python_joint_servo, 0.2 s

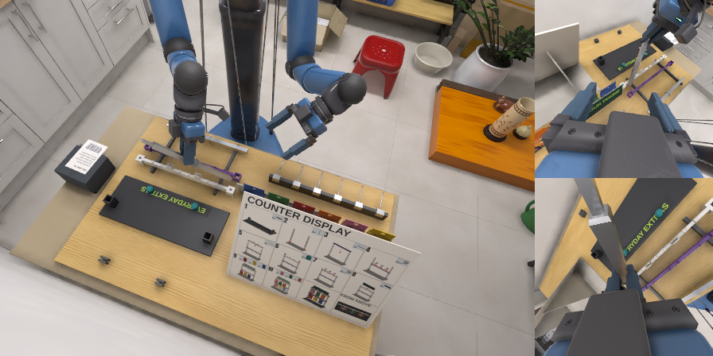R joints -29 27 98 -16 -104 73, 589 3 1068, 42 -7 -90, -71 -65 -28, 13. L joints 29 9 118 60 -106 -56, 508 239 1111, 46 -69 -56, -83 -55 0, 94. Torso joints 762. Base. Camera 985 257 1763, -48 -4 -88, -18 98 5
right.servo_j([-0.515, 0.464, 1.717, -0.282, -1.819, 1.268])
right.gripper.move(0.013)
left.servo_j([0.502, 0.161, 2.053, 1.041, -1.853, -0.979])
left.gripper.move(0.094)
torso.move(0.762)
base.move(0.000, 0.000, 0.000)

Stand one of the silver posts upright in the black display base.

right.servo_j([-0.547, 0.531, 1.621, -0.373, -1.737, 1.169])
right.gripper.move(0.000)
left.servo_j([0.502, 0.161, 2.054, 1.041, -1.853, -0.978])
